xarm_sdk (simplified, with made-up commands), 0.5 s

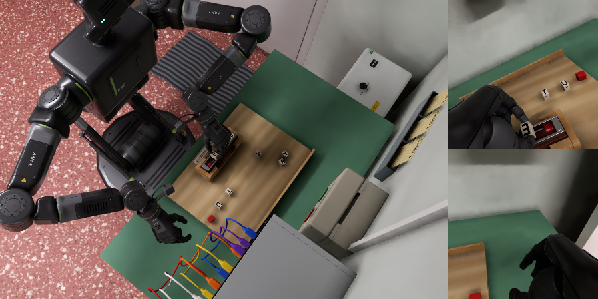R 518 -263 940, 31 43 -85, 81 -59 0, 19, tips 15 23 124, 15 71 126, 6 43 74, -10 40 66, -22 39 60. L 430 3 911, 10 -24 -96, -99 -5 -9, 9, tips 14 -29 124, 16 -61 125, 6 -46 63, -10 -43 56, -22 -41 51. Base. Camera 724 -405 2246, -19 31 -93, 80 60 3
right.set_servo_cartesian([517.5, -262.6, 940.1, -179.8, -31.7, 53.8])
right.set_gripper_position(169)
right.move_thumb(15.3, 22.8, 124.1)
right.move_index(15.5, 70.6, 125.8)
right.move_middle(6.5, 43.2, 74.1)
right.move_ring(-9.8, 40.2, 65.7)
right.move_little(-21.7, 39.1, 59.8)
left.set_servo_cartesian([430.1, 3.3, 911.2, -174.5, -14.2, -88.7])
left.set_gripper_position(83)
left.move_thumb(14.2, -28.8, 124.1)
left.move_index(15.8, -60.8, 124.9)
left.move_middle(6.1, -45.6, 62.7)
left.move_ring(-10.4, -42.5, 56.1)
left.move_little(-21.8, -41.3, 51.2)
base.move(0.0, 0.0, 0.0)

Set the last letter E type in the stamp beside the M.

right.set_servo_cartesian([517.6, -262.8, 939.9, -179.8, -31.6, 53.8])
right.set_gripper_position(171)
right.move_thumb(15.5, 22.7, 124.2)
right.move_index(15.4, 70.4, 125.8)
right.move_middle(6.5, 43.3, 74.3)
right.move_ring(-9.9, 40.3, 65.5)
right.move_little(-21.4, 38.8, 59.5)
left.set_servo_cartesian([429.4, 3.8, 904.0, -178.2, -14.5, -87.3])
left.set_gripper_position(0)
left.move_thumb(16.2, -42.0, 121.3)
left.move_index(17.2, -51.0, 121.8)
left.move_middle(6.1, -45.2, 63.1)
left.move_ring(-10.6, -42.8, 55.8)
left.move_little(-21.4, -41.3, 51.2)
base.move(-0.1, -0.1, 0.0)
